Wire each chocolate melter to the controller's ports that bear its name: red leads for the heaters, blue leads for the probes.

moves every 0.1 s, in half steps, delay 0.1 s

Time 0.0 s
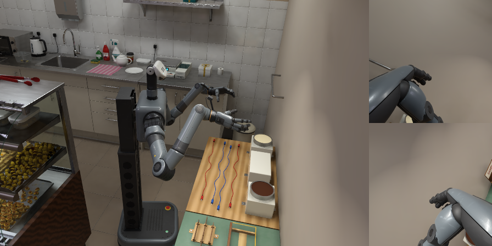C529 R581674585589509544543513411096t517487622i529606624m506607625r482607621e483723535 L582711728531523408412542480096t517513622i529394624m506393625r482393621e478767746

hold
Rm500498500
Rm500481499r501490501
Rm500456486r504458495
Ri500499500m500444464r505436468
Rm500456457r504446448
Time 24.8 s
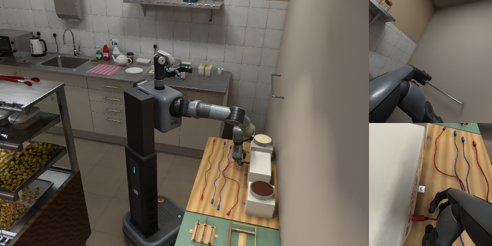C529 R611796657547584526451550428013t517526608i526567609m506544575r487540567e579683608 L513699806585523453448542426096t517513622i529394623m506393625r482393621e425756750

R479472538486462497500
R484484543484456497500
R488490545484454497500
R490494543484452497500e515502537
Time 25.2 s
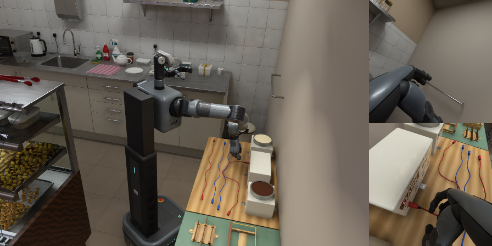C529 R605790665541586530474543414013t517526608i526567609m506544575r487540567e580682611 L513699806585523453448542426096t517513622i529394623m506393625r482393621e425756750

R490496541484454497500e514502541
R490498543484454497500e513504539
R490502543484454497500e512504541
R492506545484454497500e511510539
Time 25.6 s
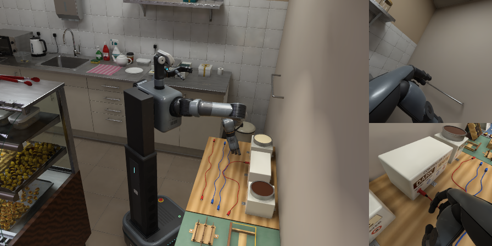C529 R603789676530589533512531406013t517526608i526567609m506544575r487540567e583683621 L513699806585523453448542426096t517513622i529394623m506393625r482393621e425755750

R492510545484454497500e510512545
R492512547484452497500
R492514549484454497500
R490522549484454497500
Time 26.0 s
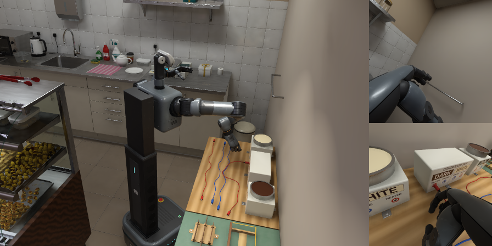C529 R601792686520593531546519413013t517526608i526567609m506544575r487540567e585685631 L513699806585523453448542426096t517513622i529394623m506393625r482393621e425755750

R492526549484454497500
R491528551484454497500
R492526547488460497500
R493524538490468497500
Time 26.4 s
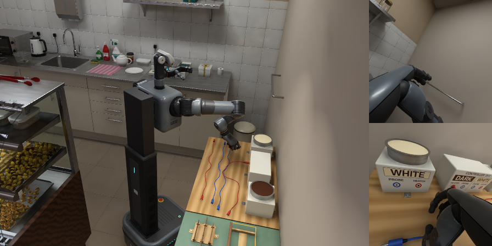C529 R598798697512596526574508433013t517526608i526567609m506544575r487540567e586689642 L513699806585523453448542426096t517513622i529394623m506393625r482393621e425755750

R496518526492476497500
R497512516496484498500
R497504508
R500502502500498500500
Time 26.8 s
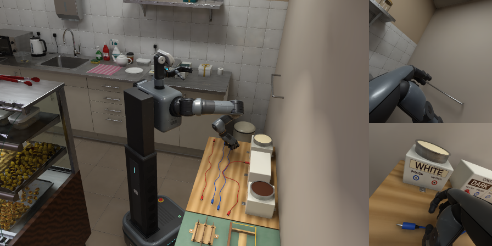C529 R597802702510597523584504445013t517526608i526567609m506544575r487540567e585691646 L513699806585523453448542426096t517513622i529394623m506393625r482393621e425755750

R500500500
hold
R500500500
R501508506
